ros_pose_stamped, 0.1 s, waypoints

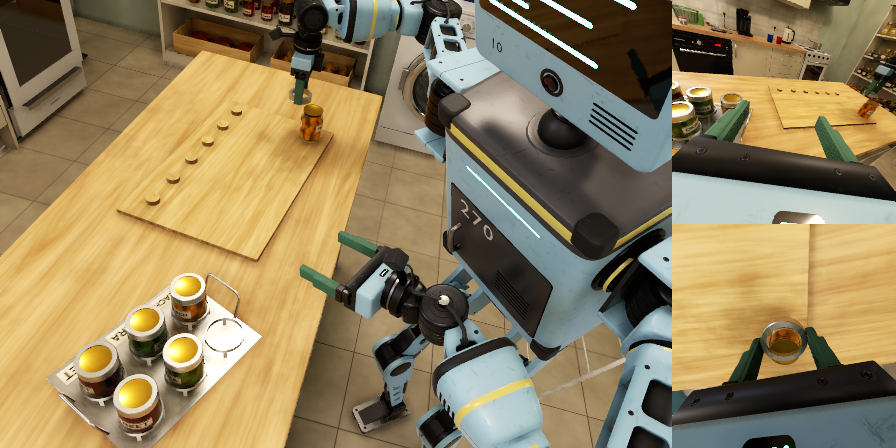R 175 -648 133, 0 0 -100, -61 -79 0, 59. L 406 -83 200, 42 -89 -17, -91 -42 0, 92. Base. Camera 724 336 786, -44 -57 -70, -87 47 16
right_pose: {position: {x: 0.1753, y: -0.6479, z: 0.1334}, orientation: {x: 0.947, y: -0.322, z: 0.001, w: 0.001}}
right_gripper: {position: 0.0590}
left_pose: {position: {x: 0.4060, y: -0.0828, z: 0.1996}, orientation: {x: 0.645, y: -0.410, z: 0.544, w: 0.347}}
left_gripper: {position: 0.0921}
base: {forward: 0.0000, left: 0.0000, turn_left: 0.000}

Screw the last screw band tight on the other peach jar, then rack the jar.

right_pose: {position: {x: 0.1439, y: -0.6173, z: 0.1312}, orientation: {x: 0.951, y: -0.309, z: -0.005, w: -0.001}}
right_gripper: {position: 0.0488}
left_pose: {position: {x: 0.4066, y: -0.0831, z: 0.1992}, orientation: {x: 0.645, y: -0.411, z: 0.543, w: 0.347}}
base: {forward: 0.0005, left: 0.0004, turn_left: 0.000}
